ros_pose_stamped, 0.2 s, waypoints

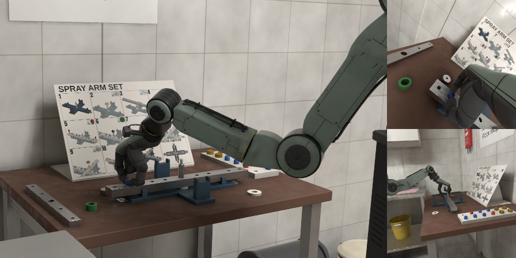R 437 535 39, 0 1 -100, 91 42 1, 3, tips 19 40 127, 24 71 130, 8 54 76, -14 52 67. Base. Camera -1057 664 487, 96 -19 -19, -19 -98 3
pose: {position: {x: 0.4367, y: 0.5346, z: 0.0390}, orientation: {x: -0.538, y: -0.843, z: -0.006, w: 0.002}}
gripper: {position: 0.0035}
thumb: {thumb_x: 0.0193, thumb_y: 0.0399, thumb_z: 0.1270}
index: {index_x: 0.0244, index_y: 0.0706, index_z: 0.1300}
middle: {middle_x: 0.0078, middle_y: 0.0544, middle_z: 0.0757}
ring: {ring_x: -0.0137, ring_y: 0.0520, ring_z: 0.0675}
base: {forward: 0.0000, left: 0.0000, turn_left: 0.000}

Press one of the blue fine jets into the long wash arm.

pose: {position: {x: 0.4363, y: 0.5324, z: 0.0393}, orientation: {x: -0.539, y: -0.842, z: 0.000, w: 0.001}}
gripper: {position: 0.0000}
thumb: {thumb_x: 0.0254, thumb_y: 0.0571, thumb_z: 0.1197}
index: {index_x: 0.0280, index_y: 0.0526, index_z: 0.1199}
middle: {middle_x: 0.0078, middle_y: 0.0539, middle_z: 0.0761}
ring: {ring_x: -0.0137, ring_y: 0.0521, ring_z: 0.0675}
